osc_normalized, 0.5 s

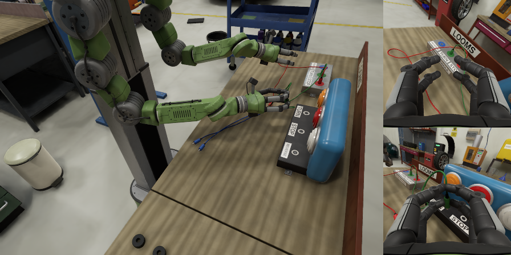R 576 97 998, 77 63 -5, 62 -74 26, 0, tips 19 -8 144, 18 3 142, -18 11 144, -18 -11 144. L 528 373 998, 69 59 -42, 72 -62 31, 26, tips 19 21 147, 18 -21 146, -18 -21 146, -18 21 146. Base. Camera 651 -608 1513, -42 59 -69, 87 48 -11

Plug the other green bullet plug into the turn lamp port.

[0.268, 0.257, -0.071, 0.294, 0.051, -0.423, 1.00, 0.000, 0.000, 0.000, 0.000, 0.000, 0.000, 0.000, 0.000, 0.000, 0.000, 0.000, 0.000, -0.064, -0.165, 0.026, -0.465, 0.323, 0.200, 0.59, 0.000, 0.000, 0.000, 0.000, 0.000, 0.000, 0.000, 0.000, 0.000, 0.000, 0.000, 0.000, 0.000, 0.000, 0.000]
